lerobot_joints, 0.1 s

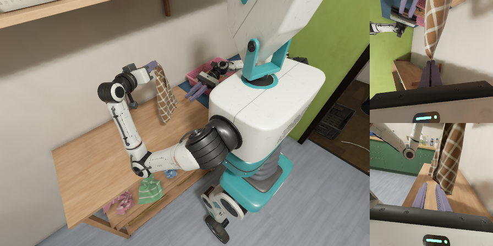R joints 54 55 -69 109 -44 39 -74, 424 -18 187, 4 96 -28, 100 -4 0, 26. L joints 42 25 7 122 84 -86 -172, 475 119 425, 47 -86 -19, 81 50 -31, 2. Torso joints 365. Base. Camera -118 419 773, 54 -38 -75, -66 -75 -9
{"right_j1.pos": 53.9, "right_j2.pos": 55.2, "right_j3.pos": -69.3, "right_j4.pos": 108.8, "right_j5.pos": -44.0, "right_j6.pos": 39.0, "right_j7.pos": -74.5, "right_grip.pos": 21, "left_j1.pos": 41.8, "left_j2.pos": 25.0, "left_j3.pos": 6.6, "left_j4.pos": 121.8, "left_j5.pos": 84.5, "left_j6.pos": -85.9, "left_j7.pos": -172.4, "left_grip.pos": 1, "t1.pos": 364.7, "forward.pos": 0.0, "left.pos": 0.0, "turn_left.pos": 0.0}

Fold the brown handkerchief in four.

{"right_j1.pos": 53.9, "right_j2.pos": 55.2, "right_j3.pos": -69.3, "right_j4.pos": 108.8, "right_j5.pos": -44.0, "right_j6.pos": 39.0, "right_j7.pos": -74.5, "right_grip.pos": 21, "left_j1.pos": 41.8, "left_j2.pos": 25.0, "left_j3.pos": 6.6, "left_j4.pos": 121.7, "left_j5.pos": 84.5, "left_j6.pos": -86.0, "left_j7.pos": -172.4, "left_grip.pos": 0, "t1.pos": 364.7, "forward.pos": 0.0, "left.pos": 0.0, "turn_left.pos": 0.0}
